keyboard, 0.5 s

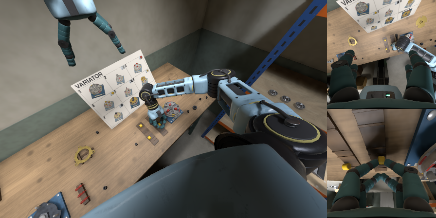R -17 581 274, 26 91 -32, 78 0 63, 9, tips 18 -13 130, 19 13 131, -19 4 130, -19 -7 130. L -188 166 303, 0 100 0, 89 0 45, 112, tips 19 66 131, 19 -66 131, -19 -66 131, -19 66 131. Base. Camera 620, 0 83 55, 100 0 0

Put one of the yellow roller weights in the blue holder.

R> d39 r59 w35 e13 x9
